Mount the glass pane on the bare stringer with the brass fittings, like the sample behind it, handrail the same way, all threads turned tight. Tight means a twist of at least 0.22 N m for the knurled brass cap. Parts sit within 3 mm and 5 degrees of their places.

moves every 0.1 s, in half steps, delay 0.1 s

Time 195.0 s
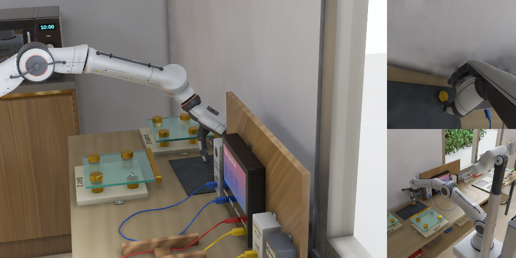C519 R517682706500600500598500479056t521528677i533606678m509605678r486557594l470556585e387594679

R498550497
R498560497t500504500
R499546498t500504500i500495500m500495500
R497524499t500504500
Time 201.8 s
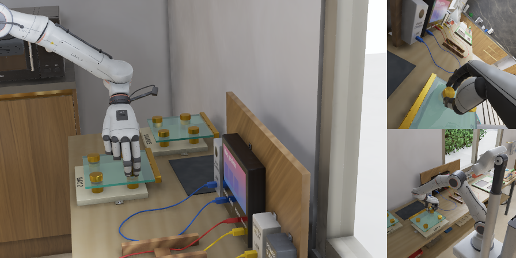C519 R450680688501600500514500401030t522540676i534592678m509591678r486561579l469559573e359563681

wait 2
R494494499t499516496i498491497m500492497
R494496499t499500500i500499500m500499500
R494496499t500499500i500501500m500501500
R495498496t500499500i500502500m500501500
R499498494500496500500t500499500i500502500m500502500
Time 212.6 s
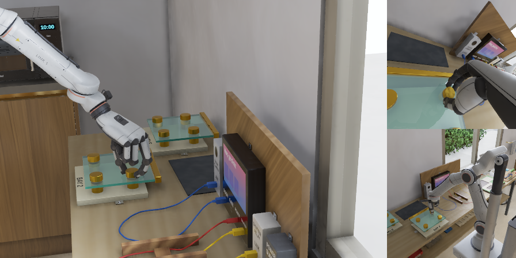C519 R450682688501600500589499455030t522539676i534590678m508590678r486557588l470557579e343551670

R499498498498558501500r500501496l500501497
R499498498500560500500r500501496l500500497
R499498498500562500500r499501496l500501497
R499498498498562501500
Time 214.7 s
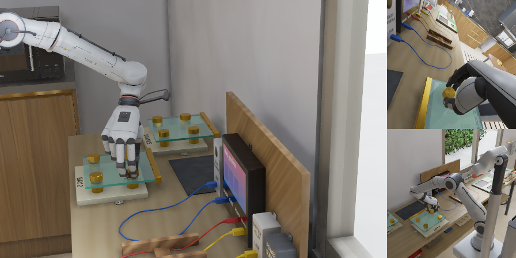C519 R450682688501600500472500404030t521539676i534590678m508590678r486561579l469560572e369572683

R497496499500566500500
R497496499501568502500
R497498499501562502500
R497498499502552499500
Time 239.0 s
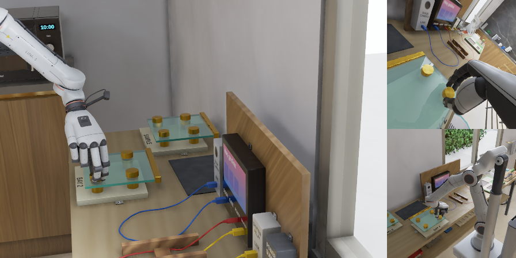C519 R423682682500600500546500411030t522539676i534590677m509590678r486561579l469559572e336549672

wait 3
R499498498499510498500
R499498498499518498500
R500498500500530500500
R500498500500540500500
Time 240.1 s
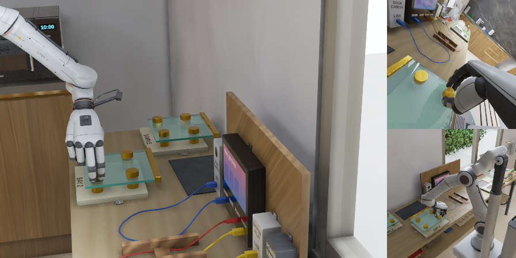C519 R423682682500600500513500401030t525540676i534590677m509591678r486561579l469559572e343552675

R498498497500510500500
hold
hold
hold
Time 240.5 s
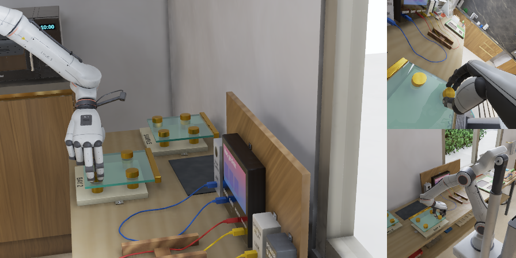C519 R423682682500600500509500400029t524540676i534589677m508591678r486561579l469559572e344553676

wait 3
R496498498500508500500
R496498498500514500500
R496498498500522500500t505531490
R496498498498528501500
R496498498498530501500
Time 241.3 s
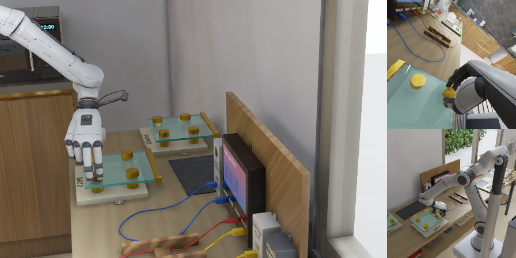C519 R423682682501600500498500400030t521539676i534589677m508591678r486561579l469559572e347554677

R496500498500528500500
R496500498500520500500
R496498498501512502500t510532490i497487496m500481492
hold
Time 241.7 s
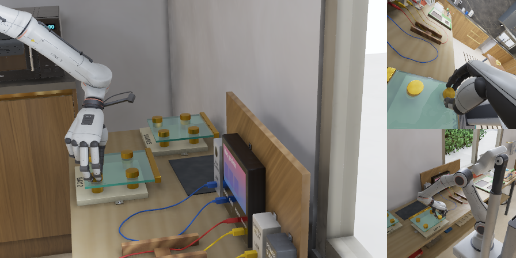C519 R423681682500600499482499402030t519539676i534589677m508592678r486561579l469559572e350556678

R494500499500504500500
hold
hold
hold
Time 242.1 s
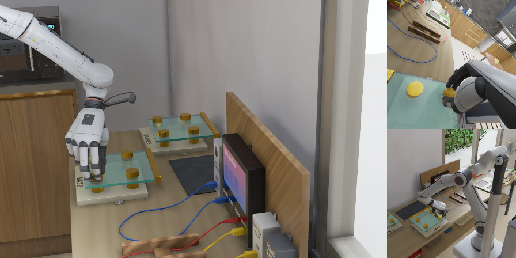C519 R424682682500600499481499402029t526540676i534588677m509592678r486561579l469559572e350556678

Rt502530489
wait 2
Rt500524492i498491497m499484493
Rt500509498i499496499m500494498
Rt500499500i500501500m500501500
Rt500499500i500501500m500501500
Rt500499500i500502500m500502500
Rt500499500i500501500m500502500
Rt499496500i500504500m500506500r500499501l500499501
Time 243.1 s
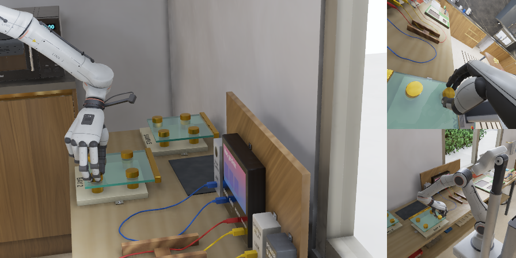C519 R423682682500600499480499402035t527537676i534592677m509595678r486561579l469559572e350556678

R499498498t497490500i499511500m500509500r500500505l501498505
Rt496492500i499513500r500498505l500498505
Rt496496500i500507500r500497509l501498508
Rr500499506l500499505
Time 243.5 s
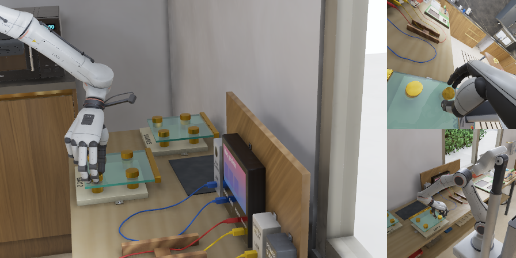C519 R423682682500600499480499402053t523529676i534604677m509603678r486558586l469557578e350556678

Rr500500505l501500504
R499496498r500500503l501500502
R499494498500492500500r500500503l501500502
R499492498500484500500r500500503l500500502
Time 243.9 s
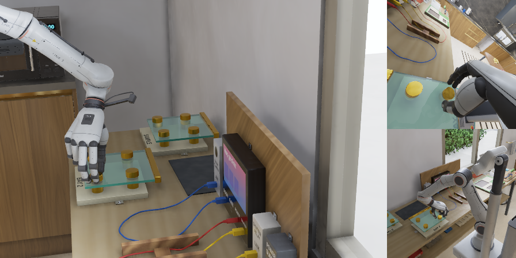C519 R423681682500600499482499402053t522529676i534603677m509604678r486558592l470556582e350556678

R497480499500470500500r500499502l500500502
R497468499500458500500
R501462506502446499500l501499501
R507464519500440500500
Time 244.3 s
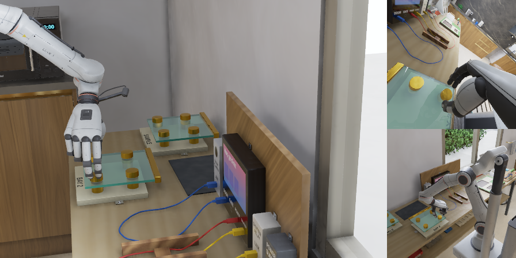C519 R423676683500600500513500401053t522529676i534603677m509604678r486557594l469556584e341551674

R518476548500440500500
R531492577500440500500
R538498592500446500500
R540500598502452499500
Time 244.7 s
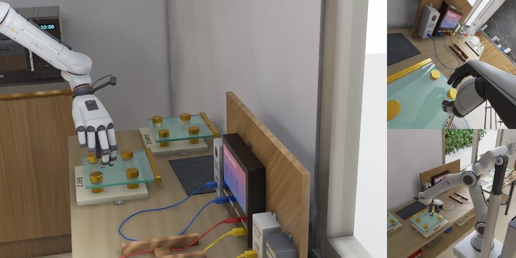C519 R429673697499600499554500416053t522529676i534603677m509604678r486557594l470555585e337550675

R541500599502454499500
R541500599502452499500
R538500592503448498500
R535502582503442498500
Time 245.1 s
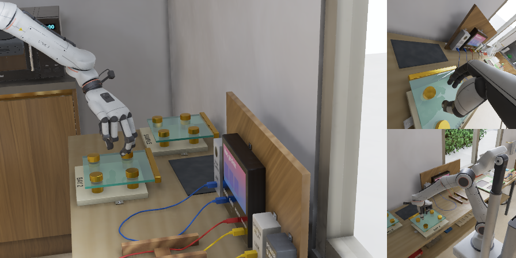C519 R438673719499600498581500442053t522529676i534603677m509604678r486557594l470555585e340552681

R522516555504438500500
R510532527504438500500
R503536505506446499500
R499528498505456497500
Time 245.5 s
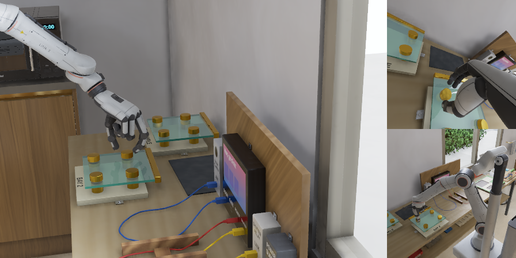C519 R441679727499600498599501484053t522529676i534603677m509604678r486557594l470555585e341552680

R498516497503470498500
R498506497502482499500
R500502496503492501500
hold
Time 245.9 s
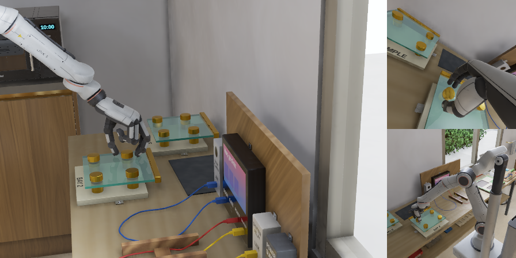C519 R441681727500600499600500500053t522529676i534603677m509604678r486557594l470555585e341552678

R501498497502500499500
hold
hold
R498498497t499502500m500497499
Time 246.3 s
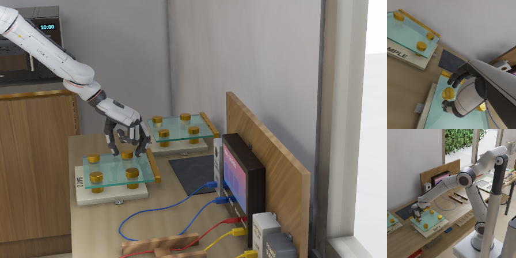C519 R441681727500600500600500500053t522530676i534603677m509604678r486557594l470555585e341552678

R497498495500502500500t499504500i500497500m500494499
Ri500497501
Rt500504500m500495500
Rt500503500i500496500m500496500
Rt500503500i500494500m500496500
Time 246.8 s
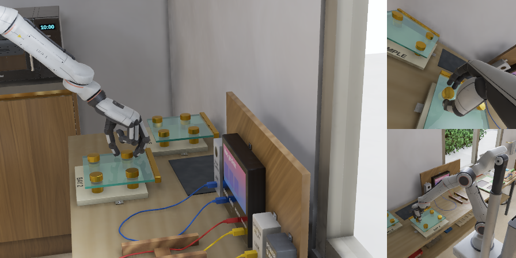C519 R441681727500600500600500499043t521534676i534600678m509597678r486557594l470555585e341552677

Rt500503500i500494500m500496500
Rt500504500i500495500m500496500
Rt500504500i500494500m500496500
Rt500499500i500494500m499500500
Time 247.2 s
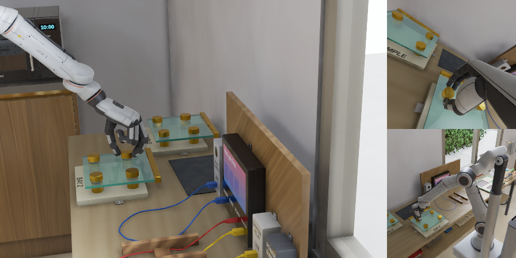C519 R441681727500600500600500499035t521537677i534594678m509593678r486557594l470555585e341552677

R499498498500506500500t500505499i499497499m499498499
R499498498500514500500t501518495i498493497m499492497r500501497l500501497
R499498498500524500500t503529491i498488495m500487495r500500496l501500496
R498496497500536500500t503524494i498490497m500490497r500500496l501501496
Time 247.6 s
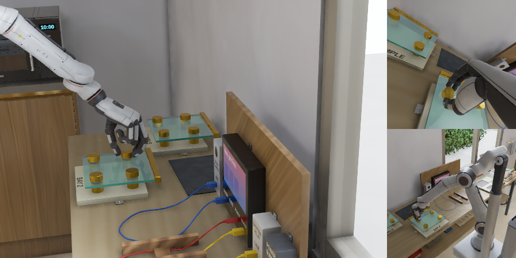C519 R441681727500600500600500492031t520539676i534591678m508591677r486557592l470556583e341552679

R499496498500544500500t503524493i498489497m500490496r500500496l501501496
R501496497500548500500t504527492i498487496m499488495r500500496
R501496497500544500500t505530491i498486496m499486494r500501496l501501497
R500496496497534499500t506532490i497486496m499485494r500501496l500501497
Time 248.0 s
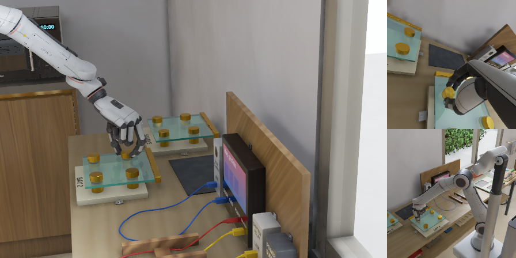C519 R441682727500600501592500460030t519539676i534591677m509591677r486557587l470557578e344555684

R500496496498522501500i497486496r500501496l500501497
R500496496500514500500t507532490r499501496l500501497
hold
Rr499501497l500501497
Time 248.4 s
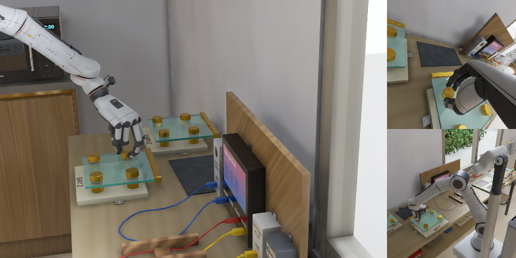C519 R441682727500600500585500447030t521539676i534591678m508590677r486558582l470558574e345557686

hold
Rr500502498
hold
hold
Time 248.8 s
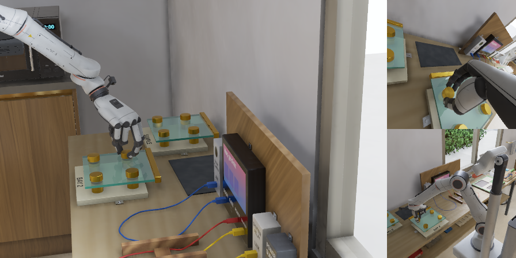C519 R441682727500600500585500447030t522539676i534591678m508590677r486559580l469559572e346557686

hold
hold
R501496497500508500500
R501496497500516500500
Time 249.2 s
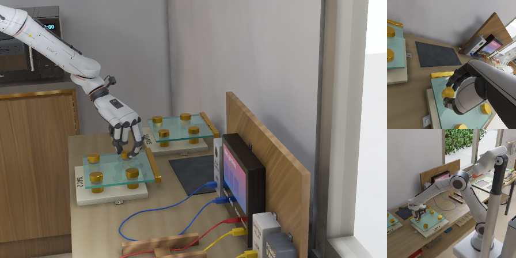C519 R441681727500600500584500446030t522539676i534591678m508590677r486560579l469559572e346557687

R501496497500526500500
R501496497500538500500
R501496497499552498500
R501496497499560498500
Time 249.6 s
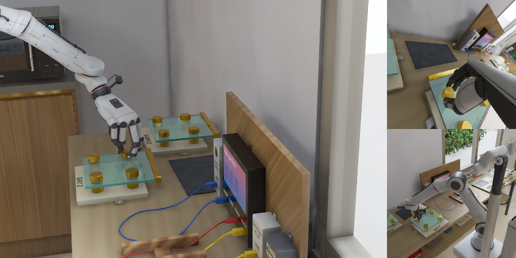C519 R441682727500600500569500428030t521539676i534591678m508590677r486560579l469559572e350561691

R500496496498564501500
R500496496498566501500
R500496496500564500500
R498496497500562500500
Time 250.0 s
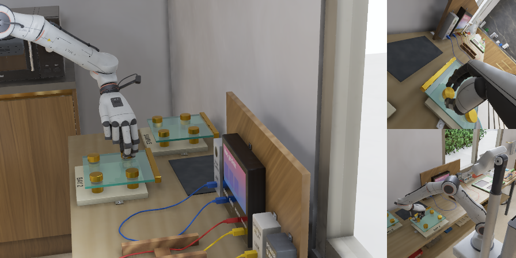C519 R441682727501600500528500404029t516539676i534590678m508591677r486560579l469559572e358570698

R498496497501552502500t512532489r499502500
R502496496501540502500
R505496497501526502500t515531490i497484495m500489496
R505496497500516500500
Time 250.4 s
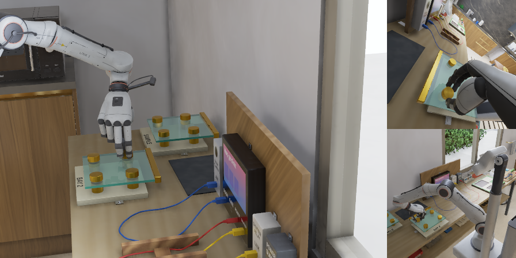C519 R440682727500600499494499400027t513541675i534591678m508588676r485561579l469559572e364577700

R502496496502508499500t518531491
Rt519531490
hold
R505496497t521531490
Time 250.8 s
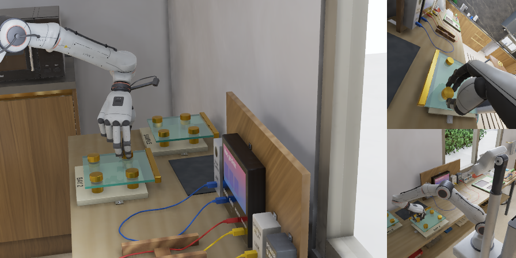C519 R440682727500600499491499400027t512541675i535591678m508588677r485561580l469559572e364577701

Rt515524493i497488496m500492496
Rt506508499i499496499m500497499
R505498497t500499500i500501500m500501500
Rt500499500i500501500m500501500
R502492496t501499500i500502500m500501500
R501470497t501499500i500502500m500502500
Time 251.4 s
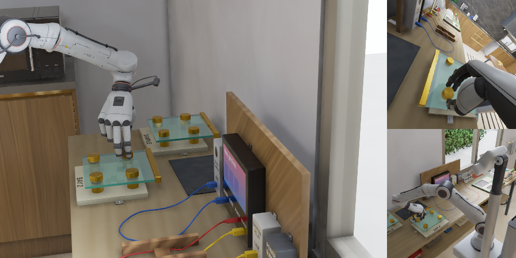C519 R441682727500600500490500401032t511538675i535592678m508591677r485561580l469559572e364578700

R500442496t503496500i500506500m500505500r500499502l500499502
R494416494502500499500t506490500i499511500m500512500r500500505
R485406491502500496500t507486501i499515500m500516501r500499506l501497507
R465412482505500492500t506486501i499515500m500516501r500499504l501498505
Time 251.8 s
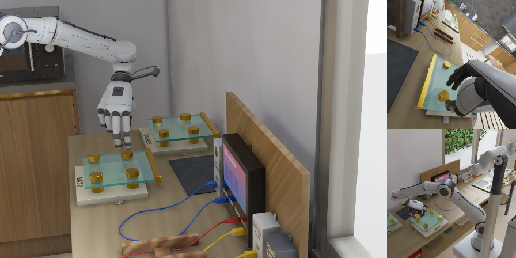C519 R440668726501600501489501401047t516531676i534601678m508599677r485561583l469558574e360571697

R444422471506500487500r501496506l502497505
R432432462508502483500t502495500r500497505l501499506
R426442461508502483500i500501500r500498506
R422444459508500483500r500500503l500501504
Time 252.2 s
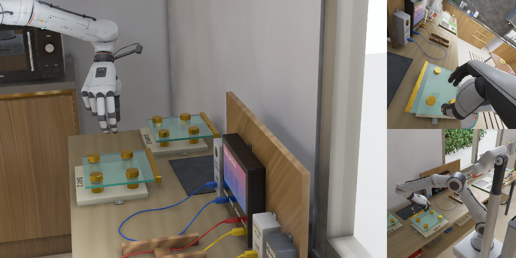C519 R429652720512599507489508401071t520520676i534613678m508612678r486557590l470555582e341554684

R421444457509500480500r500500503
R429450462508500483500
R446462470505500490500
R469478484501502494500
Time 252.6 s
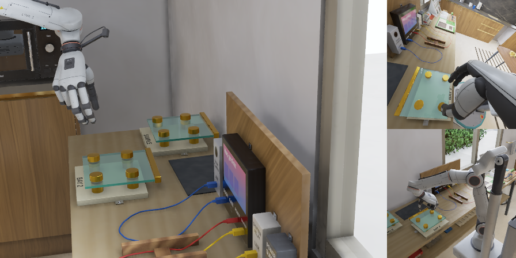C519 R414641713526596514492517402072t521520676i534613678m508612678r486557594l469556585e321545668

R489492493
hold
hold
hold
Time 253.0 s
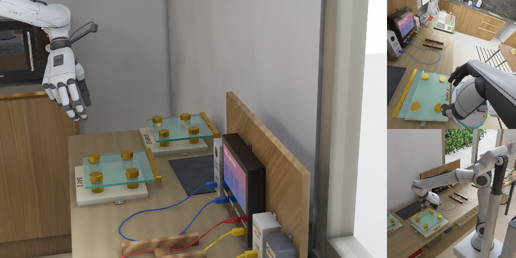C519 R412639711528595514491517402072t521520676i534613678m508612678r486557594l470556585e320545667

hold
hold
hold
hold
